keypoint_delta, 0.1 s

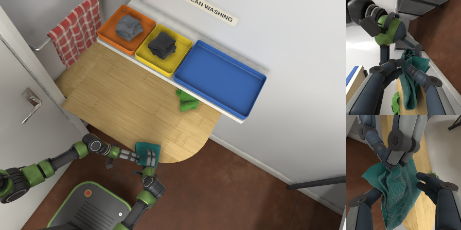R 11 1264 255, -5 45 89, 32 -84 44, 54, tips 0 -36 146, 12 35 147, -12 35 147. L -47 1242 237, 95 19 -24, -18 98 5, 0, tips 0 9 146, 12 -4 147, -12 -6 148. Base. Camera 1284, 11 93 36, 99 -11 0

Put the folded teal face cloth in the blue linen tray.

R502503502498506496503493504t500495500i500505500m500505500 L498503501503491500502482500t500492497i500507497m500508496
